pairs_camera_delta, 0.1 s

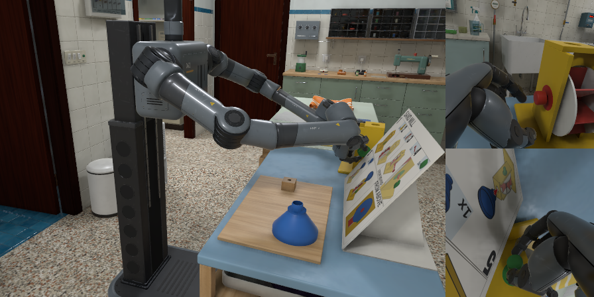R 470 14 1133, 84 12 52, -45 69 57, 9, tips 17 29 123, 25 63 124, 6 45 64, -14 43 56. L 528 -24 1292, -7 87 -49, -93 12 35, 24, tips 17 -18 123, 26 -74 125, 6 -44 75, -13 -40 66. Base. Camera 469, 2 -94 -33

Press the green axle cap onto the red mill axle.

R: position x=+6 y=+1 z=+1 rotation rx=+0.2 ry=+0.5 rz=-0.6 grip=-9 thumb thumb_x=+2 thumb_y=+9 thumb_z=-2 index index_x=-1 index_y=-9 index_z=-3 middle middle_x=+0 middle_y=+0 middle_z=+0 ring ring_x=+0 ring_y=+0 ring_z=+0 | L: position x=+0 y=-1 z=+0 grip=+1 thumb thumb_x=+0 thumb_y=+0 thumb_z=+0 index index_x=+0 index_y=+0 index_z=+0 middle middle_x=+0 middle_y=+0 middle_z=+0 ring ring_x=+0 ring_y=+0 ring_z=-1 | base forward=+0 left=+0 turn_left=+0.0
